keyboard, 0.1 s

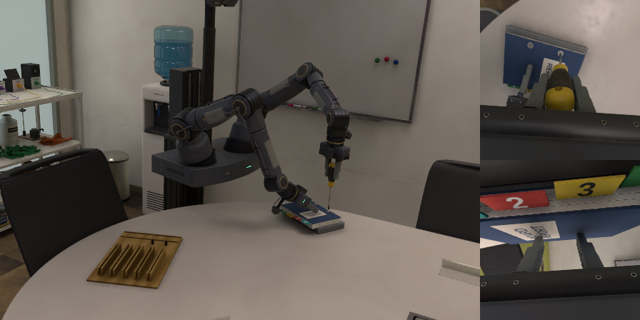R 319 774 1860, 69 58 43, -52 0 85, 46. L 387 633 1858, 0 100 0, 67 0 -75, 31. Base. Camera 836, 2 30 95, 100 -5 0

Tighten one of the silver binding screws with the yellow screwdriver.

L> q13 x31
